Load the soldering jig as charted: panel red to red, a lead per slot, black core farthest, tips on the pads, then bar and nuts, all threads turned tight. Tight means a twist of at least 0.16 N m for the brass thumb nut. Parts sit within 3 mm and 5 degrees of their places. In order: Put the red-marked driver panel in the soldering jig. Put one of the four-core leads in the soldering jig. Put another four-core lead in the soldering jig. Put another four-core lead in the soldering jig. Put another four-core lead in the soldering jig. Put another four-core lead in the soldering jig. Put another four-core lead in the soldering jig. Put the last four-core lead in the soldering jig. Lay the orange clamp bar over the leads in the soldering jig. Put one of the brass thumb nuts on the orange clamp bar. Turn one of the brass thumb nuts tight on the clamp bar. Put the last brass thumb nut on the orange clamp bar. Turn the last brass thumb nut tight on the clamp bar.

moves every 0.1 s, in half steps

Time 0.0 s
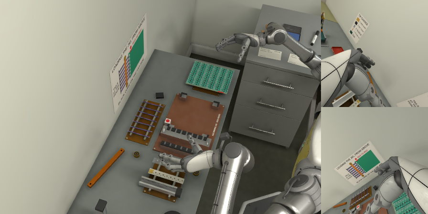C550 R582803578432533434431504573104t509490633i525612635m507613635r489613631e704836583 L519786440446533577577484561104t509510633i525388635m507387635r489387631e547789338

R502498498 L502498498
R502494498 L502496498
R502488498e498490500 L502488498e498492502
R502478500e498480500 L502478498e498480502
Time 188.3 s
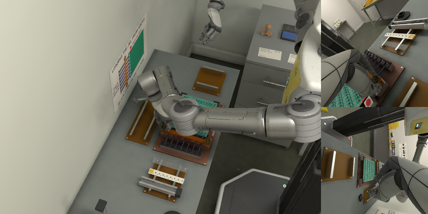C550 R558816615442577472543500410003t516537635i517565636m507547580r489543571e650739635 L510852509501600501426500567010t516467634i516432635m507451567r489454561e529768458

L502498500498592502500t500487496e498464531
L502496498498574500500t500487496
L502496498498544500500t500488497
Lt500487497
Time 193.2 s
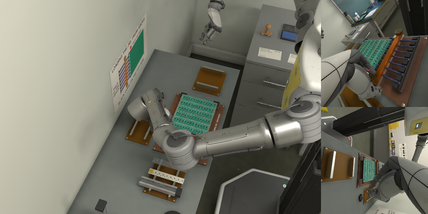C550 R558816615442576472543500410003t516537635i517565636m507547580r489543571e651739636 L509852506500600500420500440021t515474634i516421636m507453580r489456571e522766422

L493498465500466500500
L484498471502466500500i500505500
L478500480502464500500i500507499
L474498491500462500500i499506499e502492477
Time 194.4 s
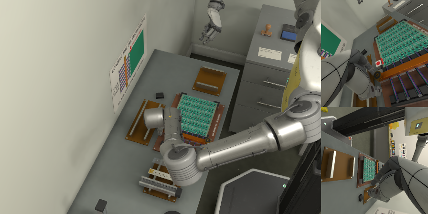C550 R558816615442576472543500410003t516537635i517565636m507547580r489543571e650739636 L509852507501600499489499401021t515474634i515422636m507453580r489456571e523763407

L543500490502466500500i501500500e526544458
L537500481502464502500e534556455
L530500474500464502500i501503499e540560454
L519500470500464502500i500504499
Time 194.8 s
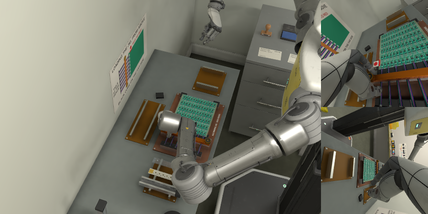C550 R558816615442576472543500410003t516537635i517565636m507547580r489543571e650739636 L515851504500600500514500401021t514474634i516421636m507453580r489456571e530773397

L506500470500464500500i500504499
L495500473500464500500i500505499
L484500479500462502500i499504500
L479500486500462502500
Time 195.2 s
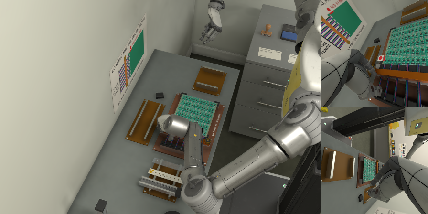C550 R558816615442576472543500410003t516537635i517565636m507547580r489543571e650739636 L514851499501600501540500408017t514474634i517428635m507453580r489456571e538783390

L480502500500464500500
L480500512498464500500i499497500
L486500523498464502500i499496500
L494498532500464502500i499494501
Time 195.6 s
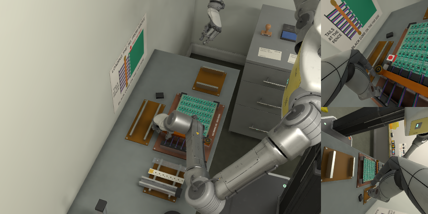C550 R558816615442577472543500410003t516537635i517565636m507547580r489543571e650739636 L510852502500600500562500422018t514474634i516426635m507453580r489456571e542791394

L502500540500464500500
L504500542500468500500i500497501
L506500529498480502500
Li500501500
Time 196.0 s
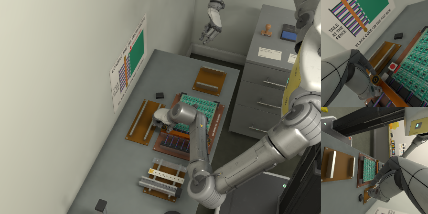C550 R558816615442576472543500410003t516537635i517565636m507547580r489543571e650739636 L510852510500600500576500435020t514474634i516423636m507453580r489456571e545799404

hold
hold
hold
L520498500500492500500
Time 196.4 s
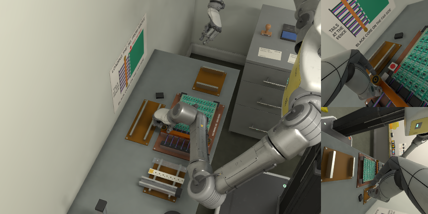C550 R558816615442577472543500410003t516537635i517565636m507547580r489543571e650739636 L510852509500600500576500435020t514474634i516424636m507453580r489456571e545799405

L537498501500486500500e516518509
L543498500500484500500e520522510
L537498493500482500500i501503499e520520506
L531500482500482500500i501506499
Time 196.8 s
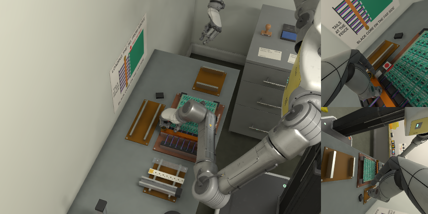C550 R558816615442576472543500410003t516537635i517565636m507547580r489543571e650739636 L518852509500600500584500446021t514474634i517421636m507453580r489456571e549804406

L521498473500482500500i500506499
L508500470500482500500i500505499
L496498470500482500500
L485500476500484500500i499500500
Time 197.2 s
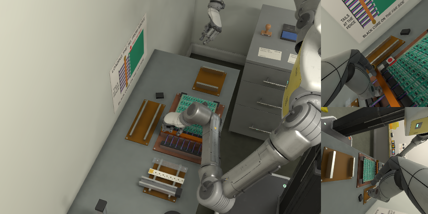C550 R558816615442577472543500410003t516537635i517565636m507547580r489543571e650739636 L519851504500600501590500456018t514474634i517428635m507453580r489456571e553807404

L479500486500484500500i499498500
L473500497498482500500i499497501
L473498507498482500500i499495501
L475498519500482500500i499494501
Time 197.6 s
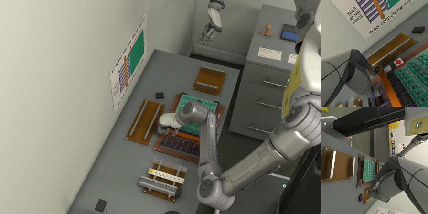C550 R558816615442577472543500410003t516537635i517565636m507547580r489543571e650739636 L514852504500600500595500468018t514474634i516427635m507453580r489456571e554808407

L483498528500484500500i500494501
L497496535500484502500
L509496535500484502500e500508553
L520498529500484500500e505510546
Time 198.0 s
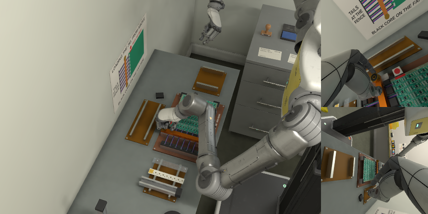C550 R558816615442577472543500410003t516537635i517565636m507547580r489543571e650739636 L513852510500600500598500480022t514474634i516420636m507453580r489456571e554810416

L527498521500484500500i500503499e512512540
L533498510500482500500i500505499e518516531
L533498500500482500500i500507499
L530500486500482500500i500509499
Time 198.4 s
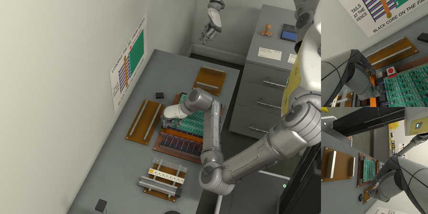C550 R558816615442577472543500410003t516537635i517565636m507547580r489543571e650739636 L518851513500600500600500491021t514474634i517421636m507453580r489456571e557813423

L522500475500482500500i500507499
L510500469500482500500i499504499
L498500470500482500500
L487500476498482500500i499498500
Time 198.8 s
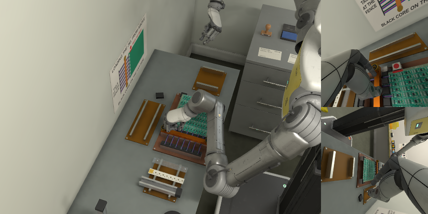C550 R558816615442577472543500410003t516537635i517565636m507547580r489543571e650739636 L521852508500600501600500504018t514474634i517428634m507453580r489456571e561815422

L479498484498482500500
L475498495500484500500i500496501
L468498504500484500500i500495501
L464500515500482500500i500495501e483490540
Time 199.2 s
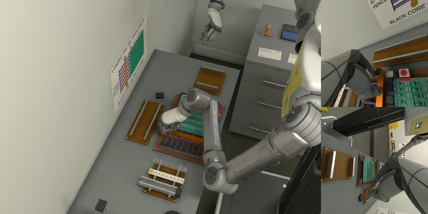C550 R558816615442576472543500410003t516537635i517565636m507547580r489543571e650739636 L515852506500600500599500516018t514474634i516426635m507453580r489456571e561815425

L463502521500484500500i500496501
L477500517
L493498505500498502500i500501500
hold
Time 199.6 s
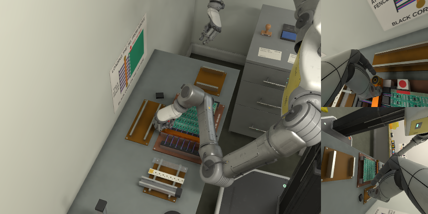C550 R558816615442576472543500410003t516537635i517565636m507547580r489543571e650739636 L510852510500600500597500523020t514474634i516423636m507453580r489456571e558814431

L503498495i500502500
hold
Li500501500
Lt501497500i500504499
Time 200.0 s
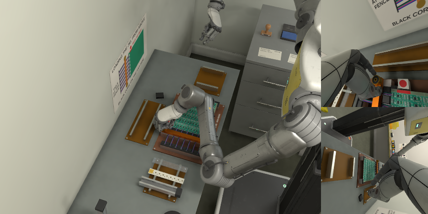C550 R558816615442577472543500410003t516537635i517565636m507547580r489543571e650739636 L510852510500600500597500523019t514474634i516424636m507453580r489456571e559814430

Lt501495500i500507499
Li500505500
Lt501496500i500504500
L502498498502502500500t501496500i500499500
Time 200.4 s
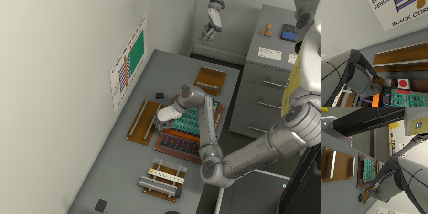C550 R558816615442576472543500410003t516537635i517565636m507547580r489543571e650739636 L510852510500600500597500523012t515469634i516429636m507453580r489456571e559814430

hold
L502500498500504500500t500494498i501508498
L501500496500506500500t502479492i504524492m500500497r500500498
L500498498500514500500t504466485i506536484r500500497
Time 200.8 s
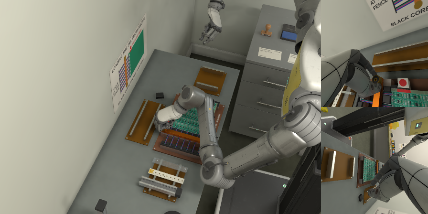C550 R558816615442576472543500410003t516537635i517565636m507547580r489543571e650739636 L510852509500600500598500519008t516467633i518431635m507453579r489456570e558814429

L502498498500526500500t505462482i507539481m500500496r500500497
L502498498500544500500t504462482i506537481m500500497r500500497
L502498498500560500500t504463482m500500497r500500497e467472437
L500498498502578500500t504463482m500500497r500500497
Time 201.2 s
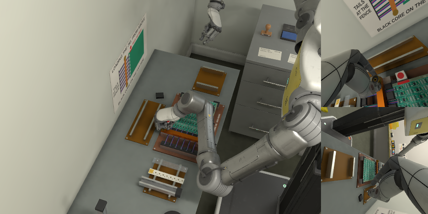C550 R558816615442576472543500410003t516537635i517565636m507547580r489543571e650739636 L510852510500600499599500484007t516465633i517432635m507453575r489456566e555811420

L500498498502596500500t504463482m500500497r500499497
L500498498502608498500t504463482m500500497r500499497e440424414
L500498498502612498500t504463482m500500497r500499497
L500498498502612498500t504463482m500500497r500499497
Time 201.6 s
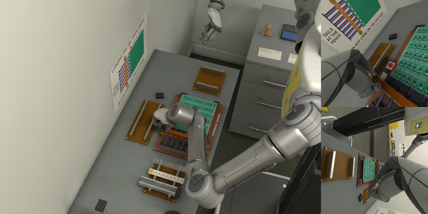C550 R558816615442576472543500410003t516537635i517565636m507547580r489543571e650739636 L510852510500600499560499420007t516466633i517432635m507453571r489455562e543797404

L502498500502612498500t504463483m500499497e413366482
L502498500502604498500t504463483r500499499
L500498498504588497500t504463482
L498498498502576498500t504463482i507536482m500499499
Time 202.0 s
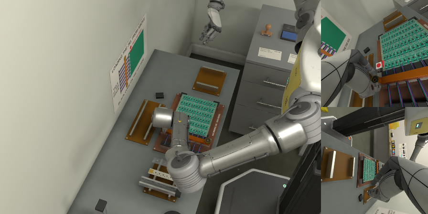C550 R558816615442577472543500410003t516537635i517565636m507547580r489543571e650739636 L510852509500600500495500400008t516466633i517432634m507452568r489454560e526770404

L496498499500572500500t504463482e460422565
L498498500500574500500t504463482e487492558
L500496500500576498500t504463483
L500496500500584498500t504463483
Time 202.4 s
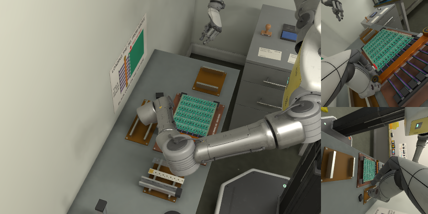C550 R558816615442577473543500410003t516537635i517565636m507547580r489543571e650739636 L510852509499600500445500417008t516465633i517432635m507451568r489454560e522763415

L500498500500598498500t504463483
L502496502500610498500t504463482
L502496502498612498500t504463482e510506633
L502498502498612500500t504463482
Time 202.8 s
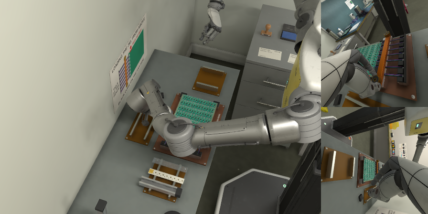C550 R558816615442577473543500410003t516537635i517565636m507547580r489543571e650739636 L510852509500600501405500469008t516466633i517432635m507451568r489454560e523766435

L502498502498612500500t504463483e521492630
L502498500498614500500t504463483e526486621
L502498502496614503500t504463483
L502496500496598503500t504463482
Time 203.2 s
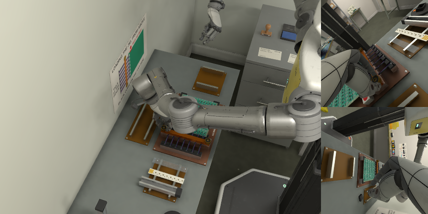C550 R558816615442577472543500410003t516537635i517565636m507547580r489543571e650739636 L510852510500600501416500555008t516465633i517432635m507451568r489454560e527764457

L504496499498570500500t504464483e515494548
L504496499498544500500t504464482i507537481
L504496499498522502500t504464482
L504496497500510502500t504464483
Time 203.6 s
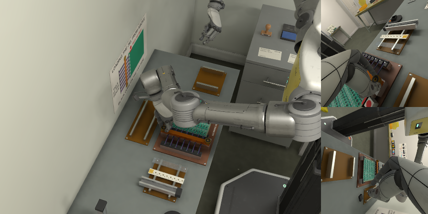C550 R558816615442577472543500410003t516537635i517565636m507547580r489543571e650739636 L510852510500600500434500575008t516465633i517432635m507451568r489454560e528763462

Lt504464483
Lt504464483
Lt504464483
Lt504464483
L502496500500504500500t504464483
L504496497500512500500t504464483
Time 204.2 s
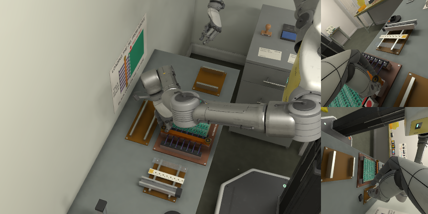C550 R558816615442577472543500410003t516537635i517565636m507547580r489543571e651739636 L510852510500600500435500576008t516465633i517432635m507451568r489454560e528763462

L504496497500528500500t504464483
L504496497500548502500t504464483
L504496497500552502500t504464483
L504496497500540500500t504464483
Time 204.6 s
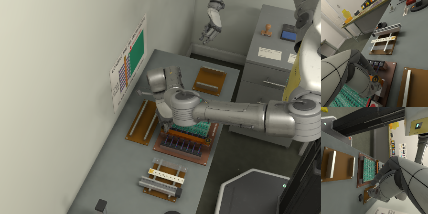C550 R558816615442577472543500410003t516537635i517565636m507547580r489543571e651739636 L510852510500600500458500591008t516465633i517432635m507451568r489454560e528762462

L504496497500524500500t504464483
L504496497500514500500t504464483
Lt504464483
Lt504464483
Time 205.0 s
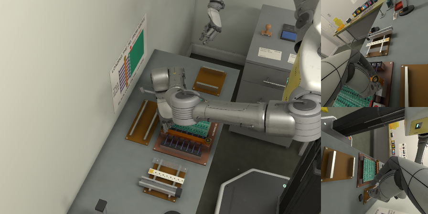C550 R558816615442577472543500410003t516537635i517565636m507547580r489543571e651739636 L510852510500600500469500595008t516465633i516432635m507451568r489454560e528761462

Lt504464483
Lt504464483
Lt504464483
L502496498500506500500t504464483
L502496498500516500500t504464483e502492510
L504496497500522502500t504464483
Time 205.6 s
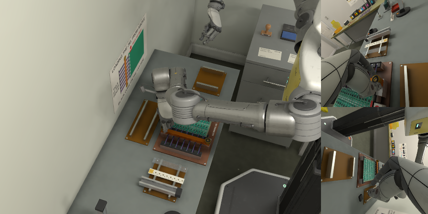C550 R558816615442577472543500410003t516537635i517565636m507547580r489543571e651739636 L510852510500600500475500597008t516465633i516432635m507451568r489454560e528761463

L504496497500520502500t504464483
L502496498500514500500t504464483i508538481
Lt503464483
Lt503464483
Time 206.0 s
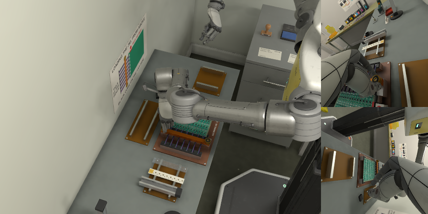C550 R558816615442577472543500410003t516537635i517565636m507547580r489543571e651739636 L510852510500600500482500598008t516465633i516431635m507451568r489454560e528760463

Lt503464483
Lt503464483
Lt503464483
Lt503464483
L501496496t503465483
L501494496t503465483
Lt503464483
Lt503464483
Lt503464483
Lt502472489i506530487
Lt501490497i502511497
Lt500501500i500499500
hold
Li500499500
